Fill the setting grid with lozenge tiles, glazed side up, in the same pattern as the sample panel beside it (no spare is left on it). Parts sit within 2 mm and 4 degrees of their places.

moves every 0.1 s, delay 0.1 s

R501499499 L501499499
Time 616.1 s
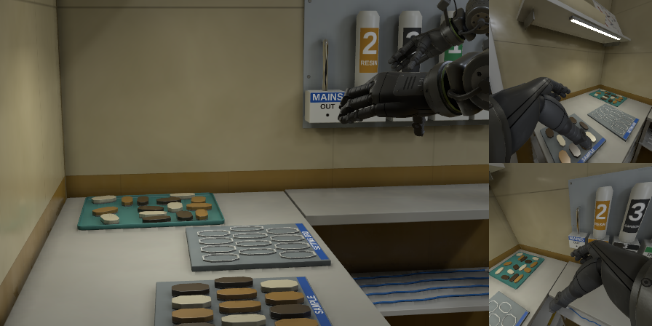C510 R591519671430570486476496597081t513490603i518589604m503590605r489590602l476588586e695522643 L550528493491562578593533484081t513510603i518411604m503411605r489410602l476412586e627558430

Rm500499500
Ri498500500m500484499r500491501l500498501
Ri496500500m500463488r500464495l502480506
Ri496500500m501452468r502446473l505455497 L502500499
Ri497500500m502463463r502455456l506448474
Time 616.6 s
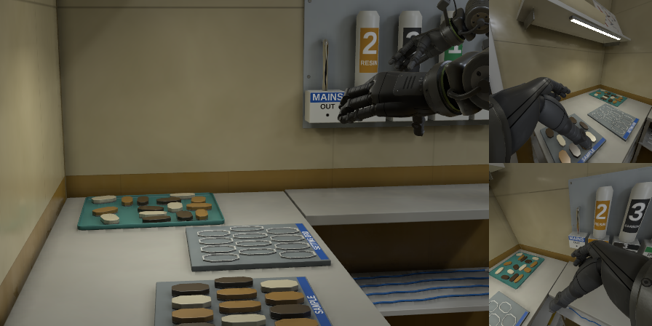C510 R590519671430570486476496597065t513490603i514589604m504546586r490544589l479556590e695522643 L550528493491562578593533484081t513510603i518411604m503411605r489410602l476412586e627557430

Rm502483472l504465460
Rr501496480
Rm500498494l500499486
Rm500500496r500500498l501500498
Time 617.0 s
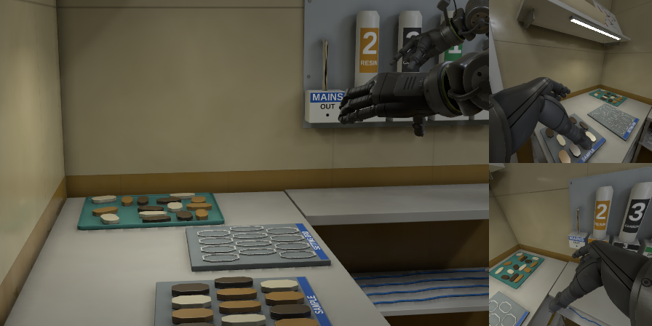C510 R590519671430570486476496597061t513489603i513589604m505537566r492533559l482532552e695522643 L550528493491562578593533484081t513510603i518411604m503411605r489410602l476412586e627558430

Rr500501496l500501498
R499500497498499501500r500501497
R496502493495496502500
R491505488492494503500r500500499e496501502
R486507482488491504500e494501503
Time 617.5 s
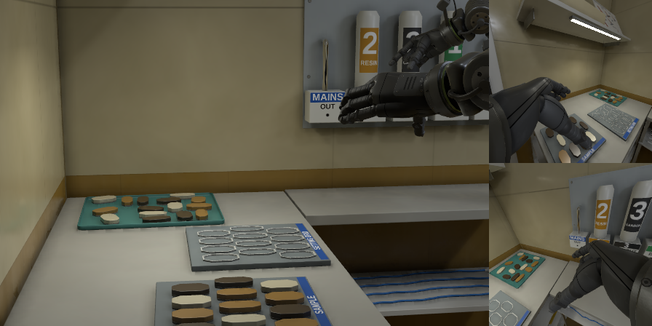C510 R589520670430569482474499597061t513489603i513589604m505537563r492534556l482533551e694523644 L550528493491562578593533484081t513510603i518411604m503411605r489410602l476412586e627558430

R482508477483489505500e492500504
R478507472479487507500e490501505
R475505468474485510500e490502505
R473501465470485512500e486500506
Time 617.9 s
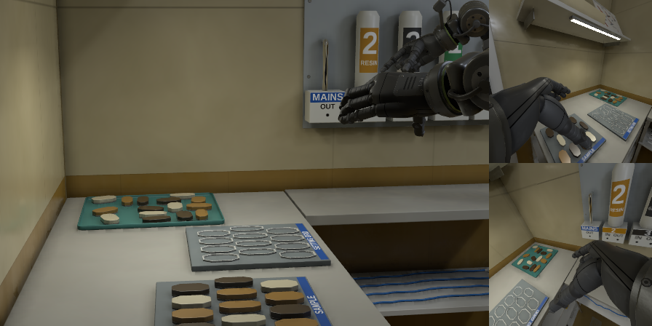C510 R583522662429560462463514592061t513489603i513589604m505537563r492534556l482533550e692523645 L550528493491562578593533484081t513510603i518411604m503411605r489410602l476412586e627557430

R472497465466485514500e487503506
R471491467462487516500e483502507
R470485473458490518500e483504507
R470480481454493519500e481503507
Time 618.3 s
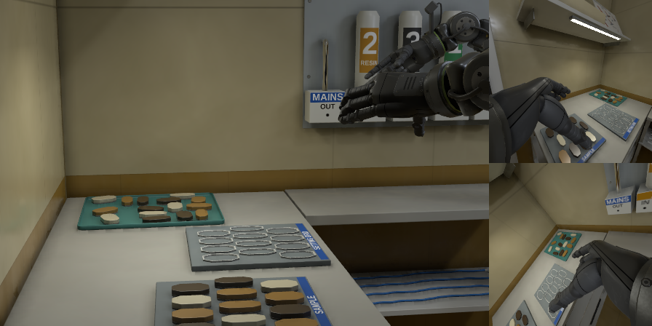C510 R574520650431530434445539574061t513489603i513589604m505537563r492534556l482533550e687523647 L550528493491562578593533484081t513510603i518411604m503411605r489410602l476412586e627558430

R469477493450498520500e480504507
R469477507447503519500e477503507
R468481522445509517500e476505507
R468490537444515513500e476505506
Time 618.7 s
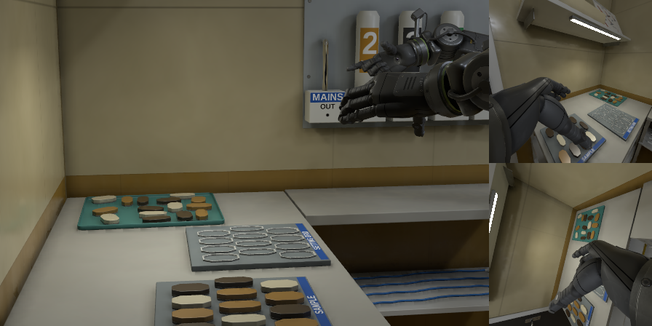C510 R564512648432477430433559545061t513489603i513589604m505537563r492534556l482533550e680525649 L550528493491562578593533484081t513510603i518411604m503411605r489410602l476412586e627558430

R468502550443520509500e475504506 Le500500500
R470518560442524504500e476504504
R473536566442528498500e474504504
R477555567442530492500e475505505
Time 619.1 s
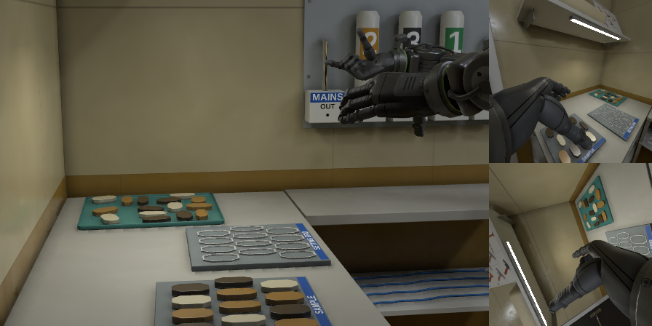C510 R552513667425437480434574514061t513489603i513589604m505537563r492534556l482533550e672526651 L550528493491562578593533484081t513510603i518411604m503411605r489410602l476412586e627558430

R483573563443531487500e474503503
R489587554444531482500e472498503
R496597542446529478500e473499502
R501600526446526476500e473503501
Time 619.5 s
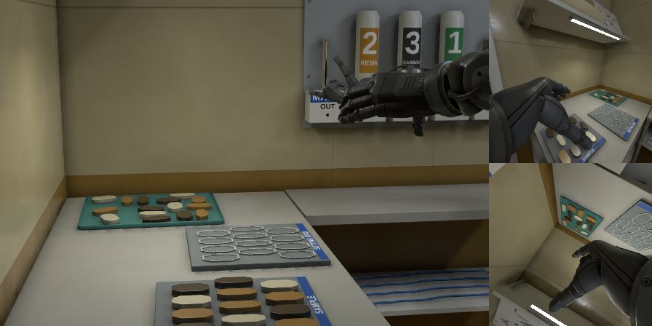C510 R546534686419452534446583488061t513489603i513589604m505537563r492534556l482533550e664527652 L550528493491562578593533484081t513510603i518411604m503411605r489410602l476412586e627557430

R502596509446522476500e471508499
R499584492446518479500e471508499
R493567478446515484500e469507498
R488551467447512488500e468505497
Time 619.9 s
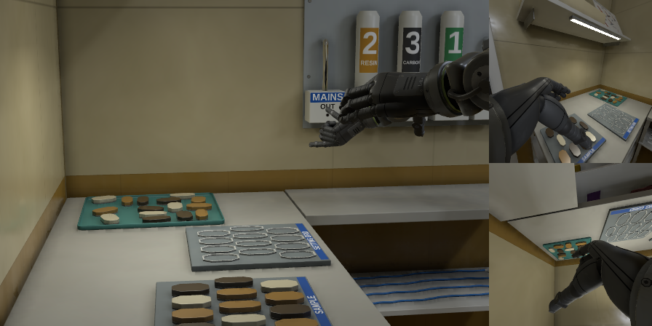C510 R546566691425502567459578452061t513489603i513589604m505537563r492534556l482533550e655529652 L550528493491562578593533484081t513510603i518411604m503411605r489410602l476412586e627557430

R484536460450510491500e466503497
R482523456453507493500e468501496
R481512455457505494500e471500494
R481504456461504496500
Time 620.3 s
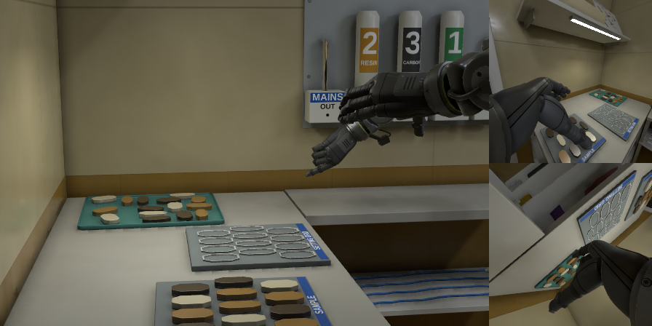C510 R542580679435545561459547422061t513489603i513589604m505537563r492534556l482533550e646530650 L550528493491562578593533484081t513510603i518411604m503411605r489410602l476412586e627558430

R482497459466502497500
R485493463470501498500
R487490468475500499500
R489489473479500500500
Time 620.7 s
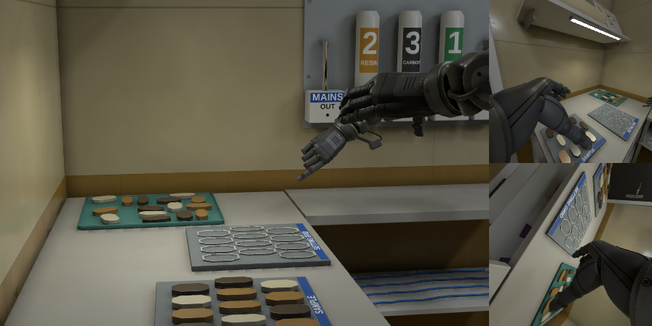C510 R536580666439567541458517411061t513489603i513589604m505537563r492534556l482533550e640529649 L550528493491562578593533484081t513510603i518411604m503411605r489410602l476412586e627558430

R491490479484500500500
R494492485489500500500
R497494491493500500500
hold
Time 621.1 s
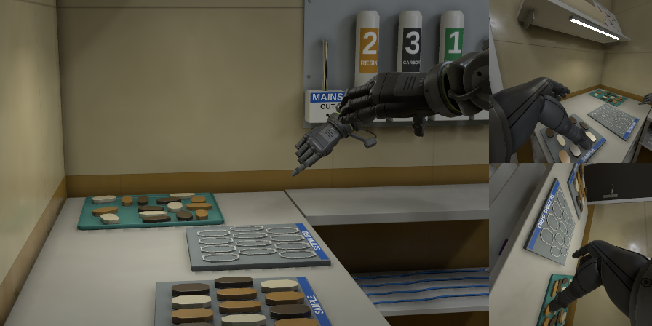C510 R533578659439574529458501409061t513489603i513589604m505537563r492534556l482533550e637529648 L550528493491562578593533484081t513510603i518411604m503411605r489410602l476412586e627558430

hold
hold
hold
hold
hold
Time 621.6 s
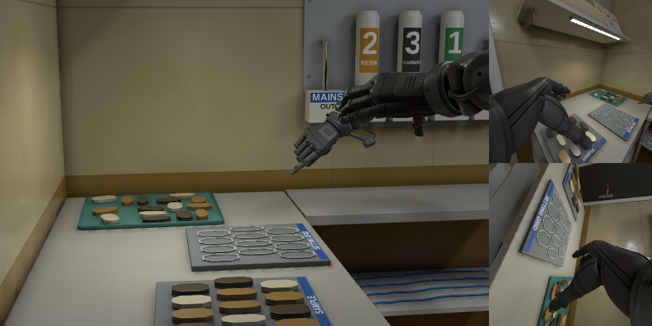C510 R533577659439575528458500409061t513489603i513589604m505537563r492534556l482533550e637529648 L550528493491562578593533484081t513510603i518411604m503411605r489410602l476412586e627558430

R503498498
hold
hold
hold
hold
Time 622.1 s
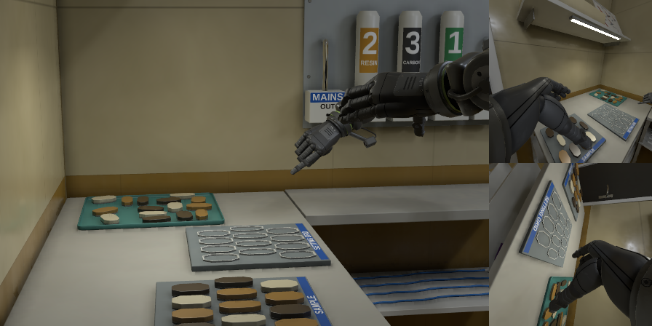C510 R533577659439574528458500409061t513489603i513589604m505537563r492534556l482533550e637529648 L550528493491562578593533484081t513510603i518411604m503411605r489410602l476412586e627558430

B500498501
B502493503
L501499500 B505485507
B508475512
B510465517
